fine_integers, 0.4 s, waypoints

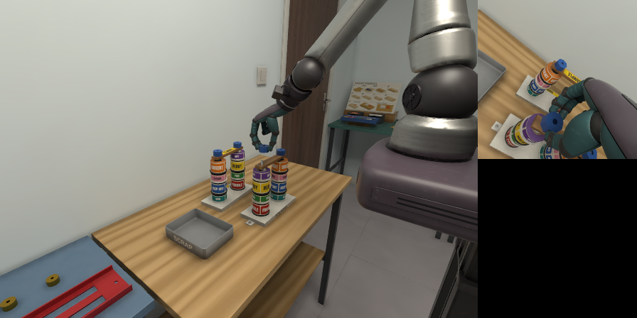R 446 -3 1059, -1 0 -100, 100 2 -1, 23, tips 14 28 124, 24 67 125, 6 65 125, -10 43 56, -22 42 51. Base. Camera 61 599 1283, 59 -73 -35, -78 -63 0
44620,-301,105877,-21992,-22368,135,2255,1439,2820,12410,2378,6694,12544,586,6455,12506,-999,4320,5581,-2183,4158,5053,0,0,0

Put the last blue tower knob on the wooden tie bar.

45948,-1174,105710,-20925,-23432,37,750,1649,4402,11946,2306,5722,12356,553,5861,12230,-1011,4344,5568,-2109,4075,5124,2,-5,0
